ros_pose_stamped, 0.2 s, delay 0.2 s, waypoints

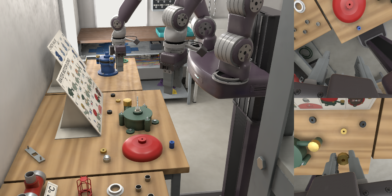R 457 -238 1051, 1 0 -100, 18 -98 0, 25. L 291 278 1160, 1 -1 -100, -62 -78 0, 54. Base. Camera 472 1157 1545, -10 -90 -43, -99 11 -1
right_pose: {position: {x: 0.4568, y: -0.2380, z: 1.0505}, orientation: {x: 0.996, y: 0.089, z: 0.006, w: 0.001}}
right_gripper: {position: 0.0247}
left_pose: {position: {x: 0.2911, y: 0.2775, z: 1.1602}, orientation: {x: 0.945, y: -0.328, z: 0.004, w: 0.003}}
left_gripper: {position: 0.0541}
base: {forward: 0.0000, left: 0.0000, turn_left: 0.000}

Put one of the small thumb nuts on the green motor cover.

right_pose: {position: {x: 0.4583, y: -0.1885, z: 1.0334}, orientation: {x: 0.898, y: 0.440, z: 0.007, w: 0.000}}
right_gripper: {position: 0.0001}
left_pose: {position: {x: 0.2915, y: 0.2770, z: 1.1602}, orientation: {x: 0.945, y: -0.328, z: 0.004, w: 0.006}}
base: {forward: 0.0004, left: 0.0000, turn_left: 0.000}
